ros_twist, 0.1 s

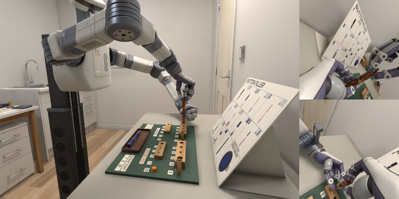R 546 27 964, -3 1 -100, 86 50 -2, 9, tips 14 34 124, 24 59 125, 6 57 125, -10 43 56, -22 42 51. L 549 33 887, -39 -92 1, -92 39 8, 9, tips 15 -34 124, 23 -57 126, 5 -58 125, -10 -43 56, -22 -41 51. Base. Camera 570 -825 1121, -22 96 -18, 97 22 -3

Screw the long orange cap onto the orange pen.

right_twist: {linear: {x: 0.004, y: -0.001, z: 0.002}, angular: {x: -0.01, y: 0.04, z: -1.90}}
right_gripper: {position: 0.000}
right_thumb: {thumb_x: 0.010, thumb_y: 0.010, thumb_z: 0.000}
right_index: {index_x: 0.000, index_y: 0.000, index_z: 0.000}
right_middle: {middle_x: 0.001, middle_y: -0.017, middle_z: -0.008}
right_ring: {ring_x: 0.000, ring_y: 0.000, ring_z: 0.000}
right_little: {little_x: 0.000, little_y: 0.000, little_z: 0.000}
left_twist: {linear: {x: 0.000, y: 0.000, z: 0.000}, angular: {x: 0.00, y: 0.00, z: 0.00}}
left_gripper: {position: 0.000}
left_thumb: {thumb_x: 0.000, thumb_y: 0.000, thumb_z: 0.000}
left_index: {index_x: 0.000, index_y: 0.000, index_z: 0.000}
left_middle: {middle_x: 0.000, middle_y: 0.000, middle_z: 0.000}
left_ring: {ring_x: 0.000, ring_y: 0.000, ring_z: 0.000}
left_little: {little_x: 0.000, little_y: 0.000, little_z: 0.000}
cmd_vel: {linear: {x: 0.000, y: 0.000}, angular: {z: 0.00}}
